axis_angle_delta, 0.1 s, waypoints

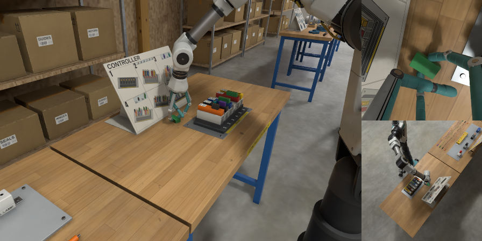R 545 -457 876, 14 -10 -98, -81 56 -17, 49, tips 0 53 154, 19 8 198, -18 7 197. Base. Camera 288 504 1398, 20 -86 -48, -97 -24 2

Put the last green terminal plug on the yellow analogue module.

position: -0.2 1.0 4.0; rotation: 0.43 0.44 -0.79 0.6; gripper: 3.5; thumb: 0.0 0.0 0.0; index: -1.1 -0.3 -0.3; middle: 1.0 -0.1 -0.3
base: 0.0 0.1 0.0
